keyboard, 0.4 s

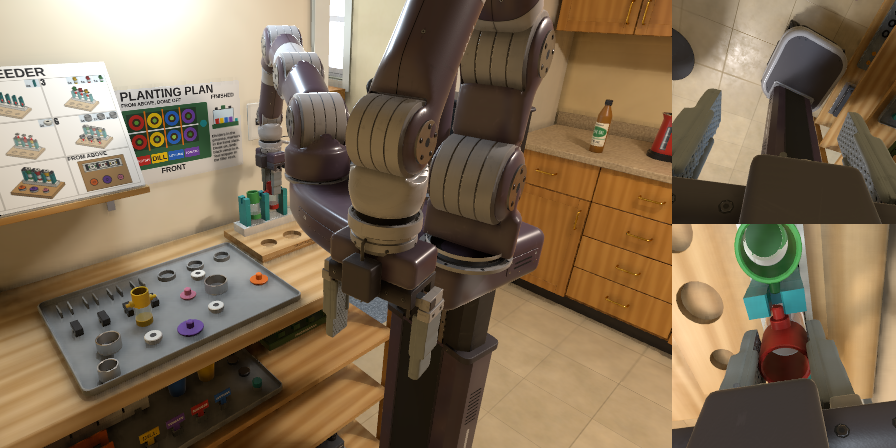R -184 515 1346, 0 100 0, -68 0 73, 35. L 52 323 398, 0 100 0, -79 0 61, 94. Base. Camera 1538, 1 42 91, 100 -3 0

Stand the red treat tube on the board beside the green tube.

R> a1 f3 x35
